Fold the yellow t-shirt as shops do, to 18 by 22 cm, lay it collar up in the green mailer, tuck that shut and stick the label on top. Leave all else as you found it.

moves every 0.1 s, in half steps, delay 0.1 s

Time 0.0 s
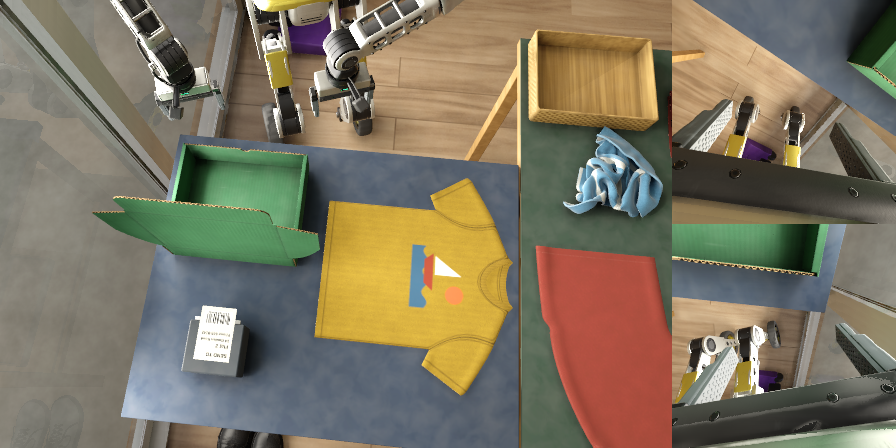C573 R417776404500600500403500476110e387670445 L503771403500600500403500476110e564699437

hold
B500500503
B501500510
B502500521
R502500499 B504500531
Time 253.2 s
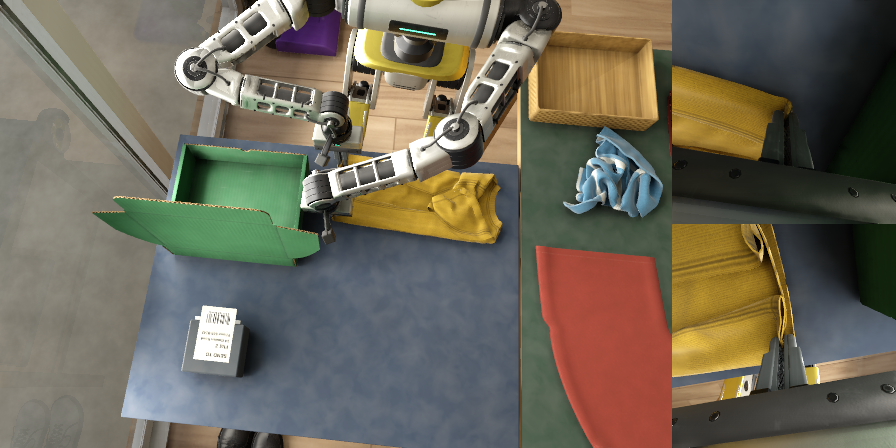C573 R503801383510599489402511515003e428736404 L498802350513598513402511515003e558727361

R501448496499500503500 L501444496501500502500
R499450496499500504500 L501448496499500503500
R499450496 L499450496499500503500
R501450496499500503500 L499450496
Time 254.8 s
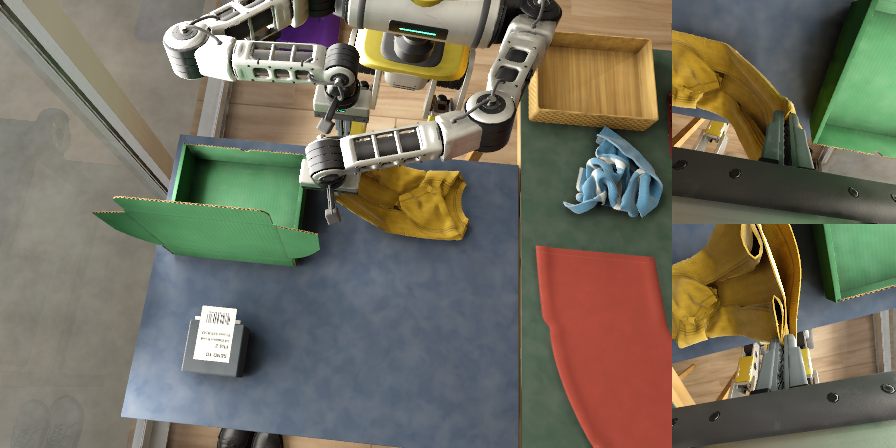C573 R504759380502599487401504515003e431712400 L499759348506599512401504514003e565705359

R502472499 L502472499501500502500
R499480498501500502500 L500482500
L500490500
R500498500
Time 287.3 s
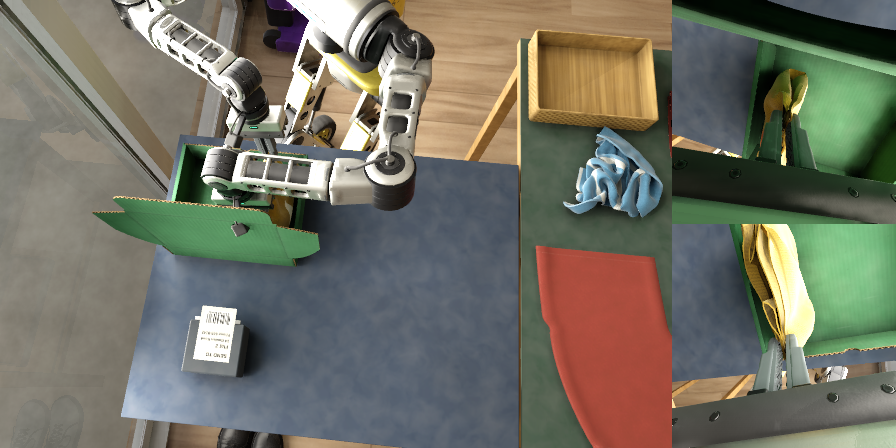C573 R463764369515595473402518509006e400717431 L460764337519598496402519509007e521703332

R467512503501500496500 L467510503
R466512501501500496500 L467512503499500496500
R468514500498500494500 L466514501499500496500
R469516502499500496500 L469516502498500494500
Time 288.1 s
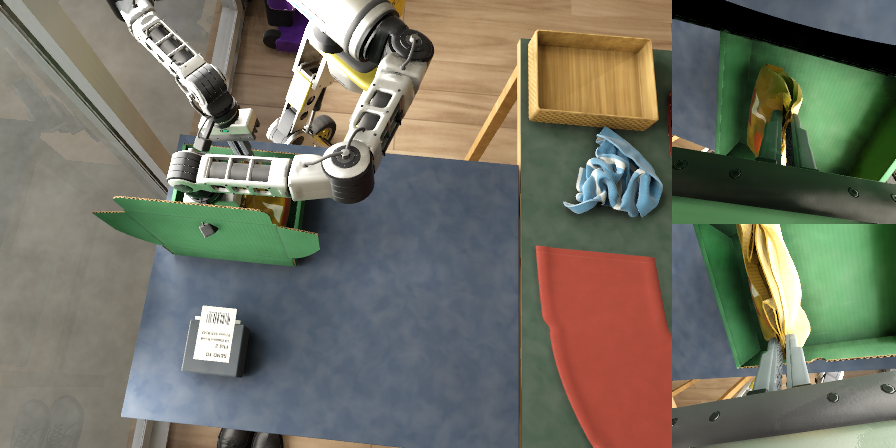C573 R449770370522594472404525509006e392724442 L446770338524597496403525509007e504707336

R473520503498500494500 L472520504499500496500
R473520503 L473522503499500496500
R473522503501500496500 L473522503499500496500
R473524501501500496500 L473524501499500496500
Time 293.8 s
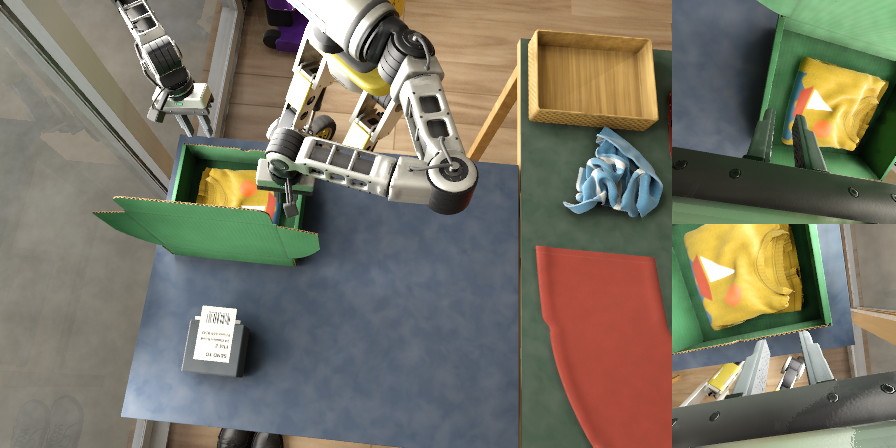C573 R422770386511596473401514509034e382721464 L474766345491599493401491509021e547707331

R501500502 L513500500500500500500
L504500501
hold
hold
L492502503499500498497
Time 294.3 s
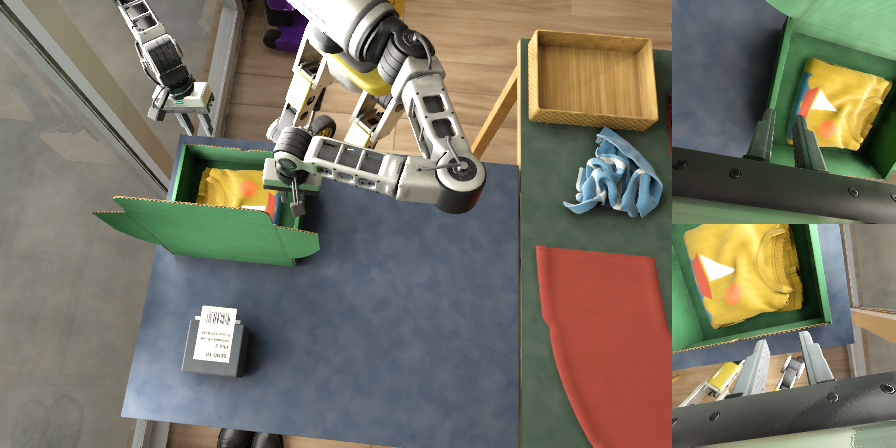C573 R422770387511596473401514509034e382721465 L476766345490599492401491509021e551708332

L485506505501500497495
L474510511502500495500
L469514513504500492497e447486495
L461520516503500490500
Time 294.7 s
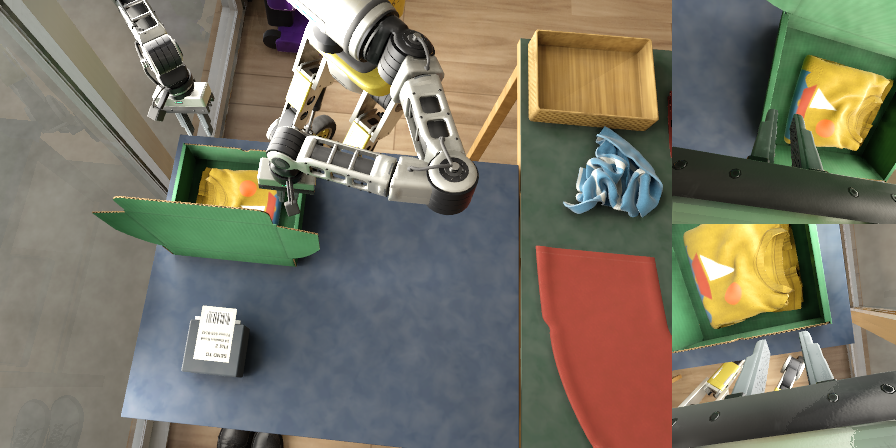C573 R422770387511596473401514509034e382721465 L473767346493599493401493509016e546707331

L459524516502500489497
L463528515504500488500
L467530514502500489500
L470532511503500490500
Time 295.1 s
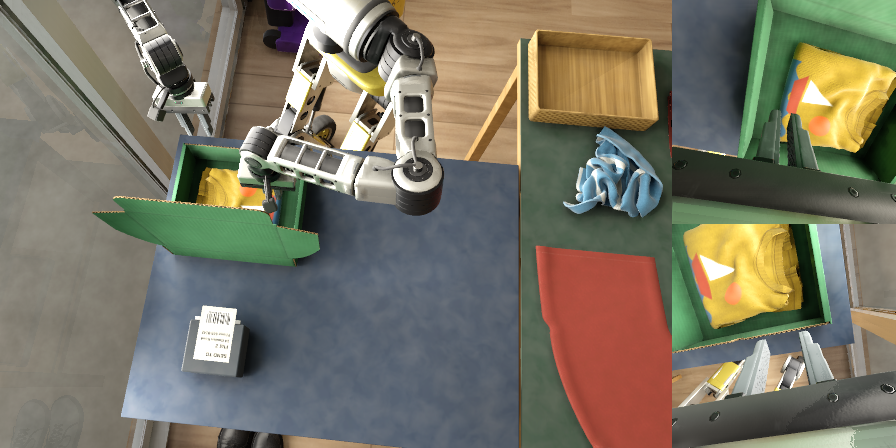C573 R422770387511596473401514509034e382721465 L465772350501600496400501509009e532705330

L472534510503500490500
L475538509502500493500
L480542509502500493491
L481544507
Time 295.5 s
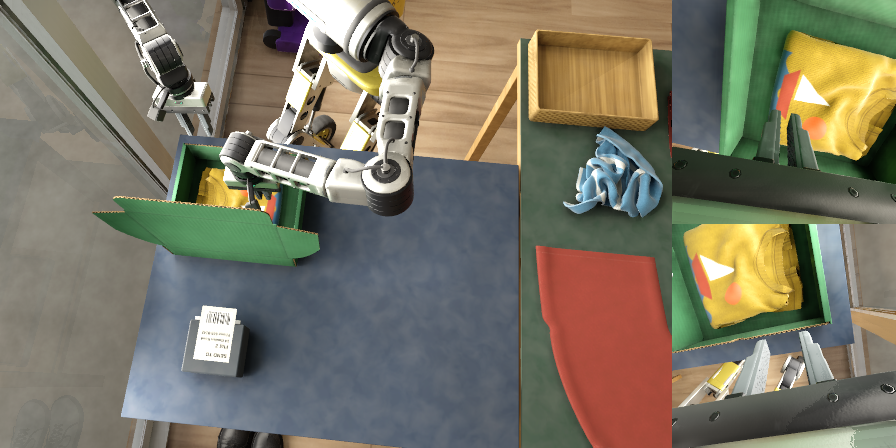C573 R422770387511596473401514509034e382721465 L459779352508600498401508509009e521708331

L483548506501500496500
L487550505501500496500
L491548503501500496500
L496544501
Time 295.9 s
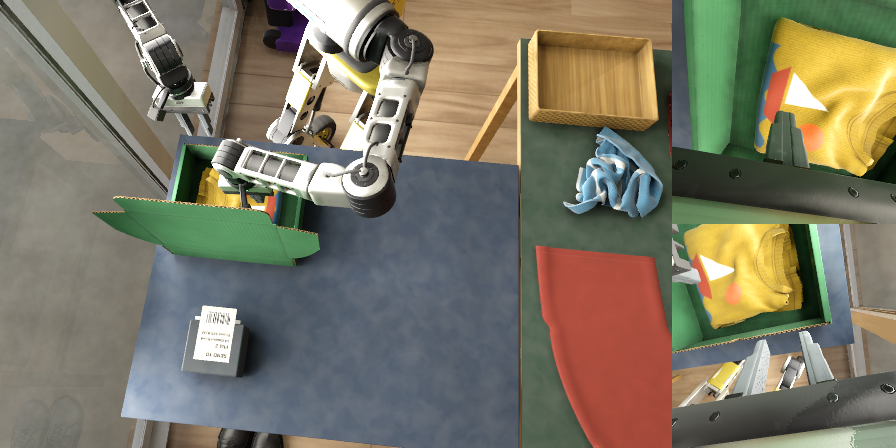C573 R422770387511596473401514509034e382721465 L455790353512599498401512509000e514713331

L500538500499500498500
L500528500e491508503
L500518500
L500508500
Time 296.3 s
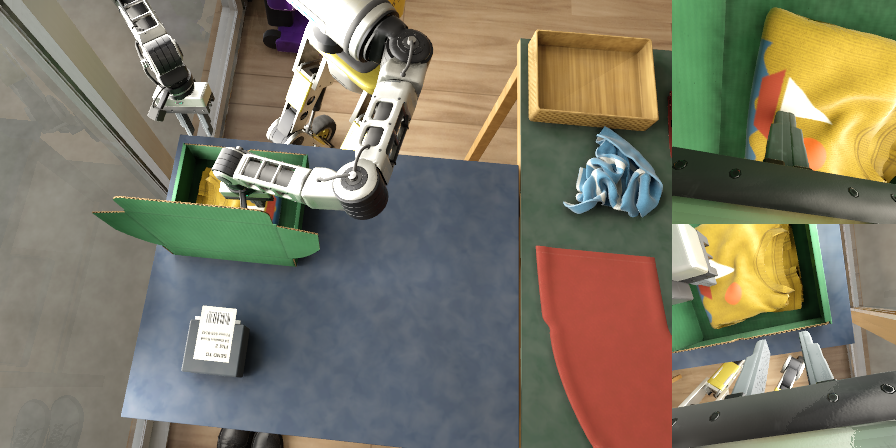C573 R422770387511596473401514509034e382721465 L455798353514599498401514509000e510717332

hold
L500502500
hold
L500502500
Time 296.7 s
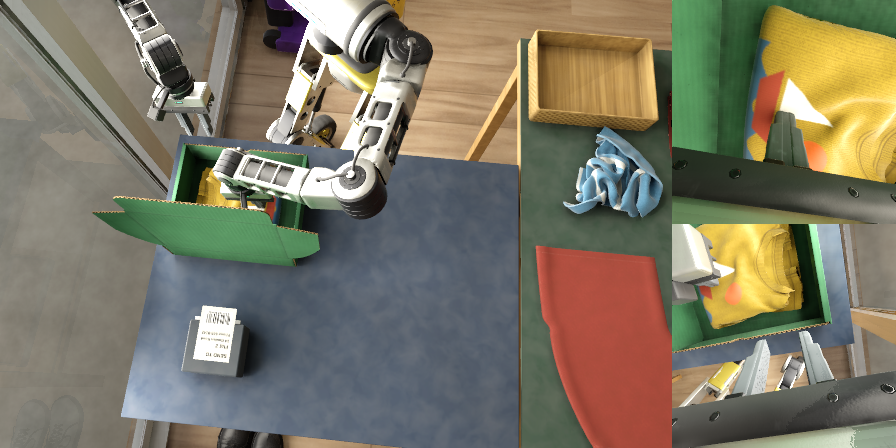C573 R422770387511596473401514509034e382722465 L455799353514599498401514509000e510718332

L500506500
L500512500
L499512498
L500512500
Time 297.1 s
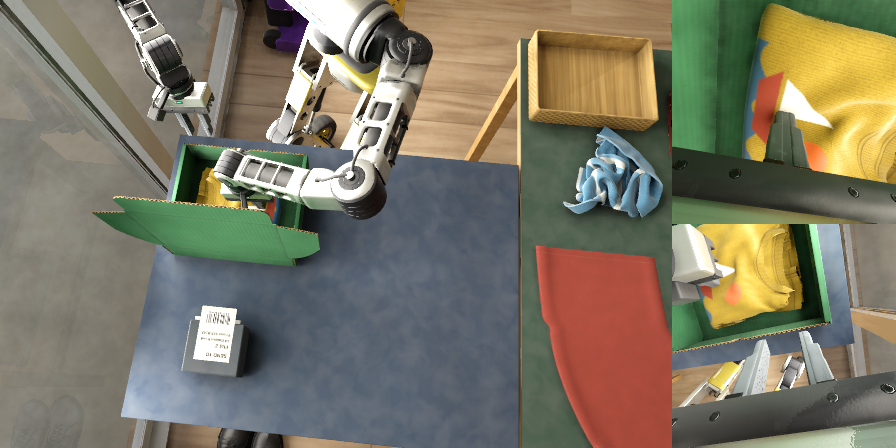C573 R422770387511596473401514509034e382722465 L455800353514599498401514509000e510718332

L500510500
L500508500
hold
hold
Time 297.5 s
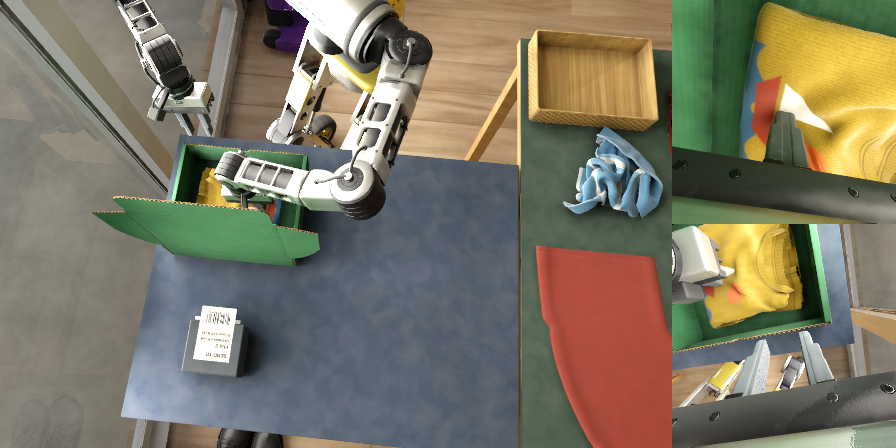C573 R422770387511596473401514509034e382722465 L455802353514599498401514509000e510719332

hold
L500502500
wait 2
L504502501
L506504500
L510504499
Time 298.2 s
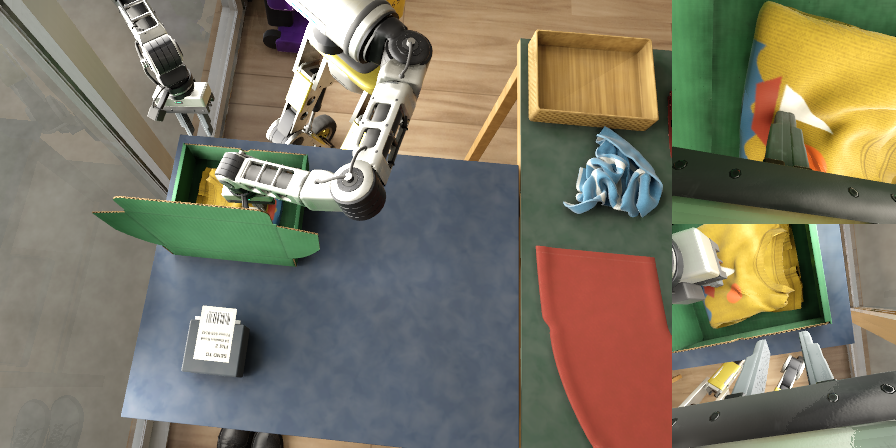C573 R422770387511596473401514509034e382722465 L455803353514599498401514509000e510720332

L514502497
L518502496
L518504496
L518504496
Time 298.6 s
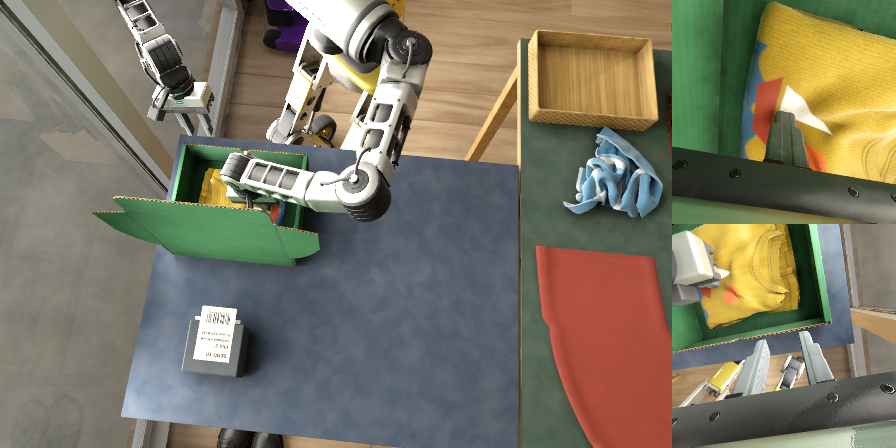C573 R422770387511596473401514509034e382722465 L458803353514599498401514509000e512719331

L518504496
L520504497
L520504497
L518504496
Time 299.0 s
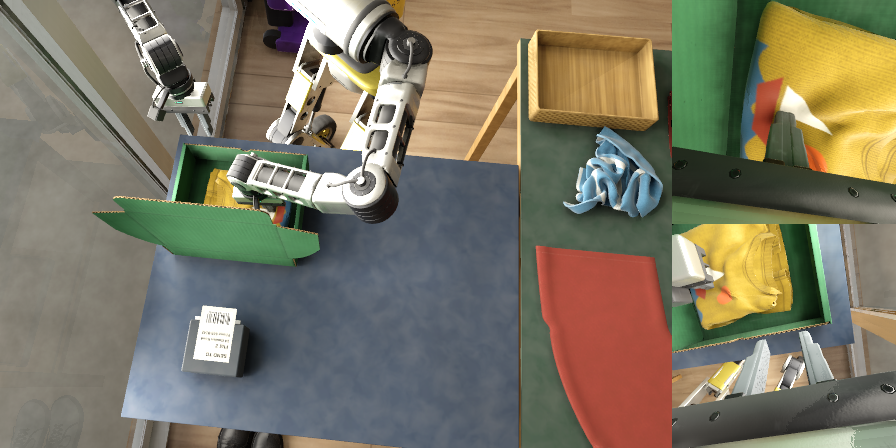C573 R422770387511596473401514509034e382722465 L461803352513599498401514509000e515719331

L516504497
hold
hold
hold
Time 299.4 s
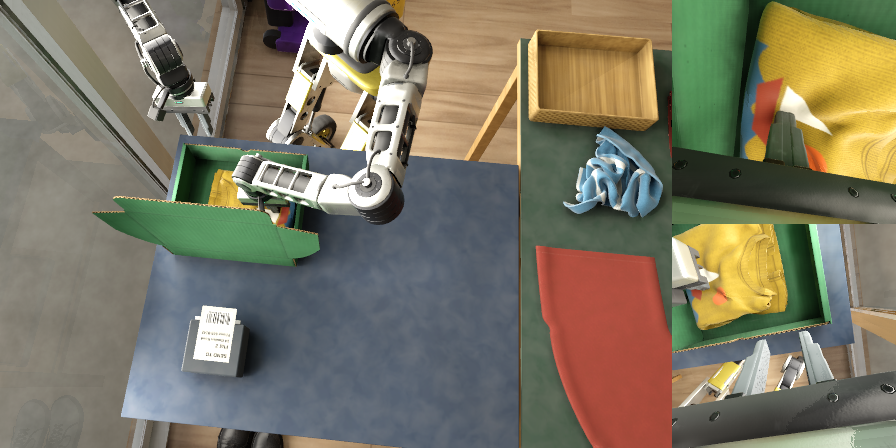C573 R422770387511596473401514509034e382722465 L463803352513599498401513509000e518719330

R501502497498500501503 L502496499502500499510
R504504492499500503505 L502488499502500499509
R507506489 L497478499
R507508485500498500500 L493470498499500498504
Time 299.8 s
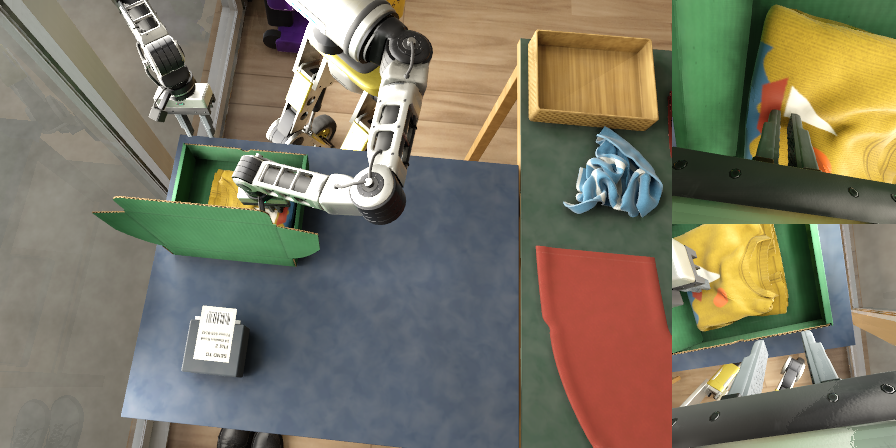C573 R423771385510596473401513509039e383722463 L463801352514599499401514509008e519718330

R509512484 L486466496500500500500
R510514481500500500504 L481466494500500500507
R512514481499500503500 L471468491
R513514483 L464470487501500502507
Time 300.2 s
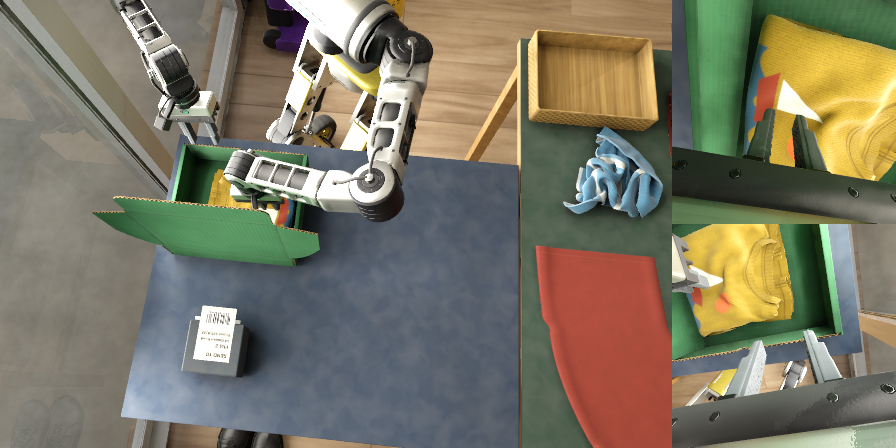C573 R425773382510596473401513509043e383723460 L460794351514599499401514509021e518716330

R513516483 L457474487
R514516485 L456478484501500502506
R512518485501500502500 L454486484
R510518486501500502503 L454492484498500501504
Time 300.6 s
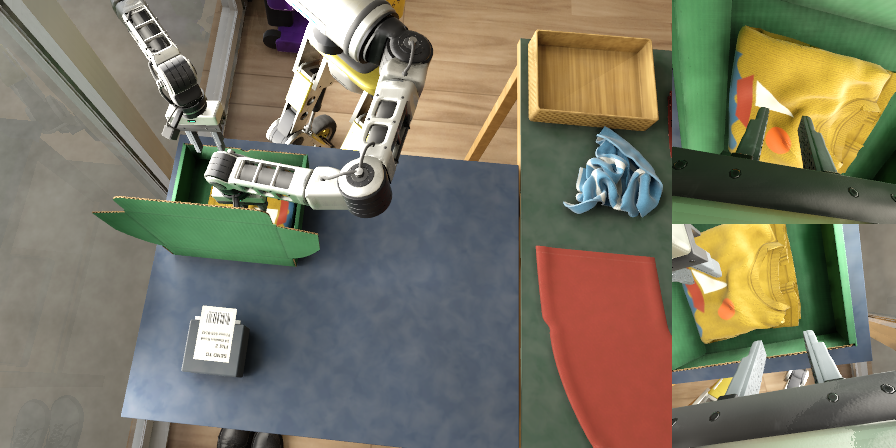C573 R428776379510596473401512509043e385724456 L451789348513599500401513509034e513714332

R512520485 L454498484
R511522488501500502500 L452502483499500503503
R511524488 L449506482
R511526488 L449506482499500503504
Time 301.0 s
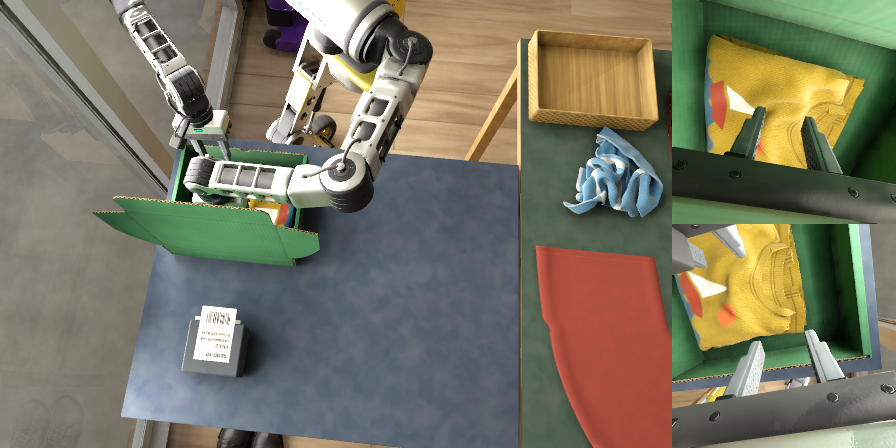C573 R430781376508596473401511509046e386726452 L441789344512599499401512509041e505715334

R509526488 L452508483
R507528491503500501500 L456510484499500503503
R508532493 L465512485
R506534494 L475516488
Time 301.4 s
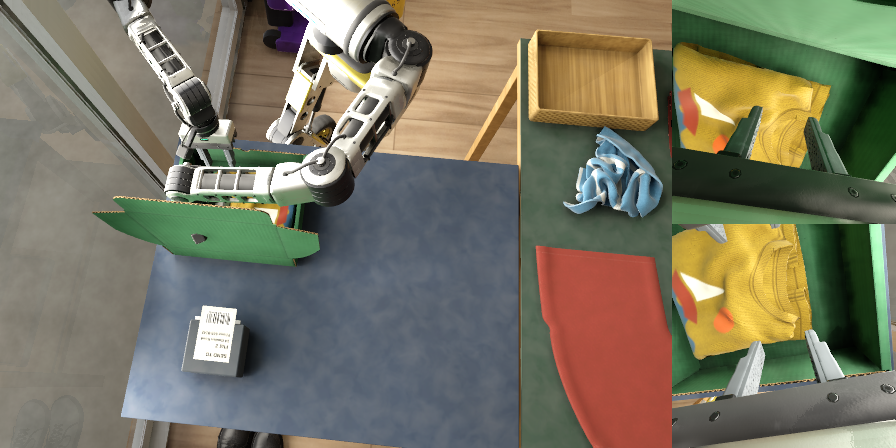C573 R432787373508596475401510509046e388729448 L431791341511599499401511509048e496718338

R502536495e504512494 L485522493498502501500
R503538497 L492530494
R503540497 L498538494
R501538497 L499538496
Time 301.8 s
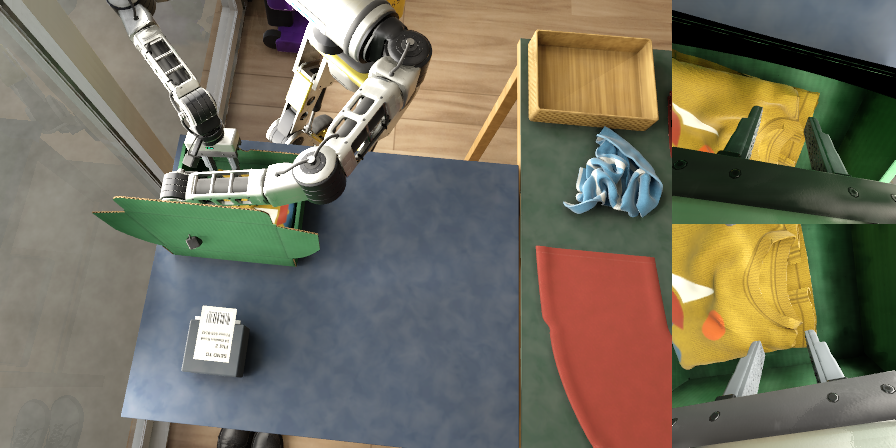C573 R433795372508596475401510509046e389732447 L428796339511599498401511510048e492722341

R500530500 L500532500
R500520500 L500522500
R500510500 L500512500
hold
